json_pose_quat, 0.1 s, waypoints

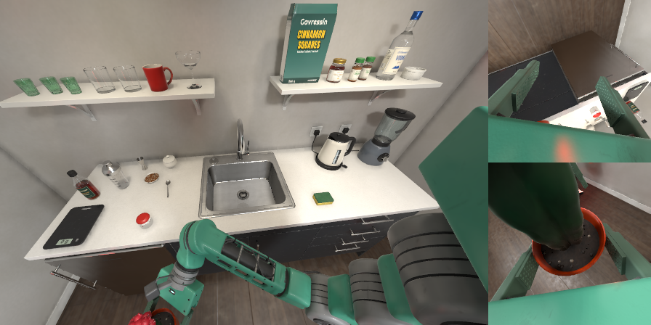R 428 -14 1132, 6 82 -57, 100 -8 -1, 87. L 450 160 1055, 41 -15 -90, 91 6 41, 90. Base. Head -68 42. Camera 232 -78 1707, 28 -69 -67, -93 -38 0
{"right": {"position": [0.428, -0.014, 1.132], "rotation": [0.316, -0.653, -0.600, -0.337], "gripper": 0.087}, "left": {"position": [0.450, 0.160, 1.055], "rotation": [0.203, 0.680, 0.699, 0.093], "gripper": 0.090}, "base": [0.000, 0.000, 0.000], "head": [-1.185, 0.733]}

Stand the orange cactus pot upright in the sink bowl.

{"right": {"position": [0.427, -0.012, 1.133], "rotation": [0.318, -0.653, -0.599, -0.338], "gripper": 0.084}, "left": {"position": [0.449, 0.162, 1.055], "rotation": [0.203, 0.680, 0.698, 0.091]}, "base": [0.007, -0.020, -0.021], "head": [-1.182, 0.734]}
